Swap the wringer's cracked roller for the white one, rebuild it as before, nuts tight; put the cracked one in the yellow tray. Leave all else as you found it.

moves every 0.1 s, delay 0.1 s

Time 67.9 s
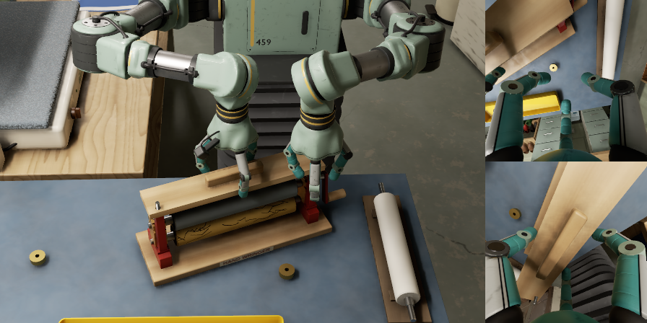C543 R494740503500600500462500593092t500443646i545526646m454527647e430683531 L534725482507600502592493538055t500535647i531482646m469482646e580680529

Ri499500500m504498500
Rm504498500
Ri501500500m504497500
Rm504497500
Rm504497500
Rm504497500
Rm504497500
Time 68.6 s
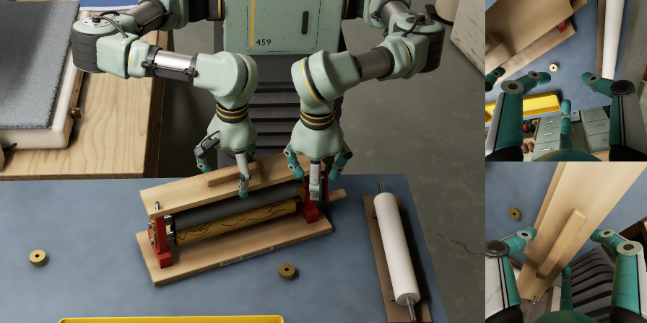C543 R494740503500600500462500592087t500441646i543525646m460524647e430683531 L534725482507600502592493538055t500535647i531482646m469482646e580680529

Rm504497500
Rm504497499
Rm504496499
hold
Rm504496500
hold
hold
Rm504496500
hold
hold
Rm504495499
hold
Rm504495499
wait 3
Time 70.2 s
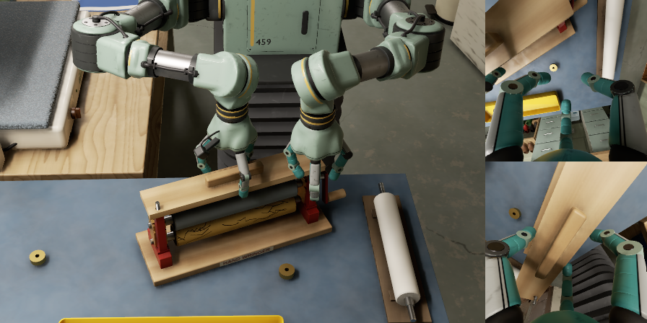C543 R494740503500600500462500592083t500441646i543525646m467522647e430683531 L534725482507600502592493538055t500535647i531482646m469482646e580680529

Rt500508500i494497499m505494498
Rt500517499i484491497m515488495
Rt500524498i475486494m524483490
Rt500525497i478486494m524482490
Rt500529496i484485495m519480491
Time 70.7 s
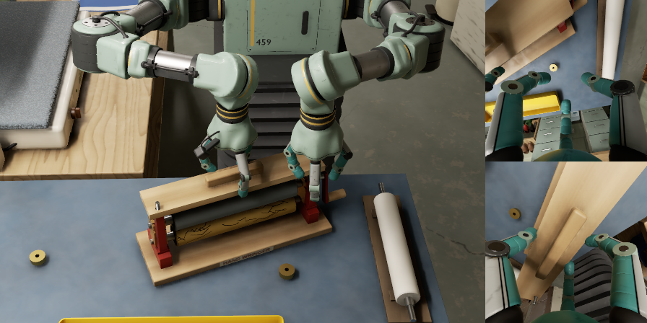C543 R494740503500600500462500592067t500443646i529522644m477522645e430683531 L534725482507600502592493538055t500535647i531482646m469482646e580680529

Rt500528497i492485497m511480494
Ri495484497m507479494
Ri496483497m506478494
hold
Rt500528496i497483496m505477494
R501494501
R501487500i498482497m504476494
R501479500
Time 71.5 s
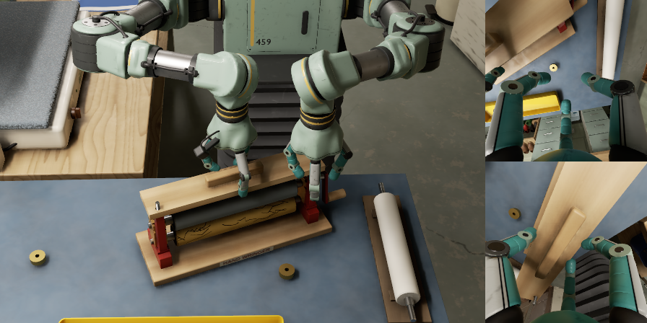C543 R494740503500600500462500593062t500443646i525520644m481520644e430683531 L534725482507600502592493538055t500535647i531482646m469482646e580680529

R501474500i500482497m502476494
R496473501
R487474501499499500500i501482497m501475494
R471480501499498500500
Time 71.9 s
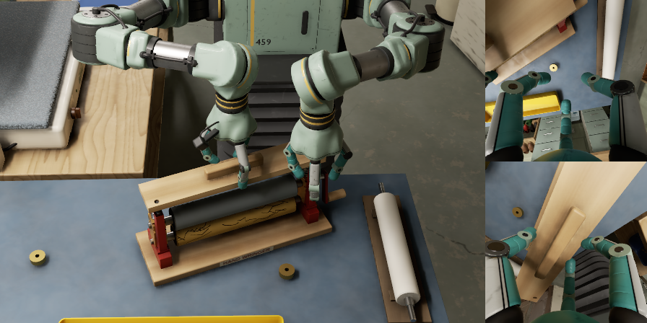C543 R494734503500600501462499592062t500442646i526520645m481520644e431679532 L534725482507600502592493538055t500535647i531482646m469482646e580680529

R453487502499497500500t500529497i502482497m502478495
R437495502500498500500i503484498m508478494
R428498501500498500500t500530497i489491495m522484489
R429501503501497500500t500518496i479498494m523495492
